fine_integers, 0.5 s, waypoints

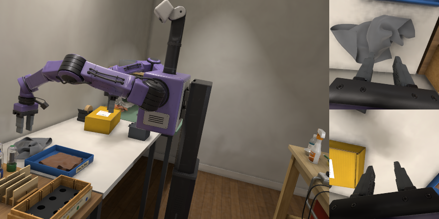R 378 -170 181, 0 0 -100, -52 86 0, 44. L 634 196 105, 3 0 -100, 13 99 1, 42. Base. Camera -146 1205 554, 15 -96 -22, -97 -19 17
37781,-16975,18125,-8444,30209,-7,4351,63417,19648,10536,2034,31012,92,4161,0,0,0

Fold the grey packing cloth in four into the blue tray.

37786,-16971,18142,-8443,30211,-1,4351,67307,19087,5693,-6423,29732,326,4161,3,0,-4
